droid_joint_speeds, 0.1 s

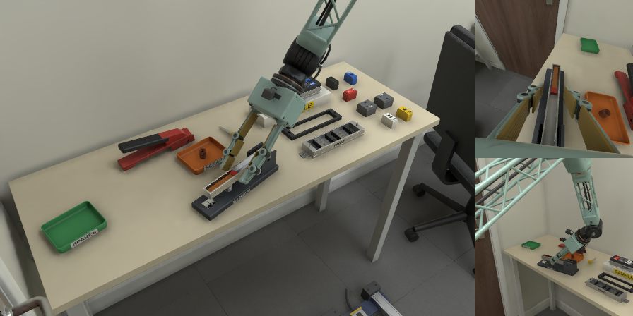R joints -14 62 95 70 51 31, 774 435 71, -16 71 -68, 97 23 0, 58. Torso joints 218. Base. Camera 68 878 842, 64 -40 -66, -53 -84 0

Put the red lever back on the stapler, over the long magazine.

[-0.01, -0.13, -0.01, -0.11, 0.05, 0.19, 0.67, 0.000, 0.000, 0.000, 0.00]
